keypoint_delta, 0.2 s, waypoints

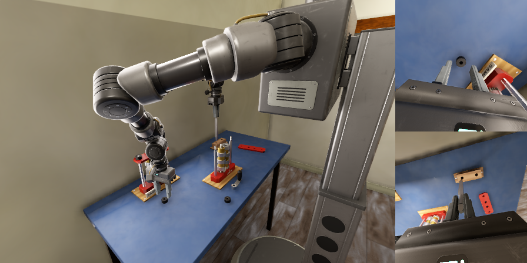R 101 324 1091, 0 100 0, 65 0 76, 12. L -166 507 609, 0 100 0, -91 0 43, 44. Base. Camera 553, -2 37 93, 100 5 0

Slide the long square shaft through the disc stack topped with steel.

R502464455508500508493500490 L499500500501500500500499499 B500500500
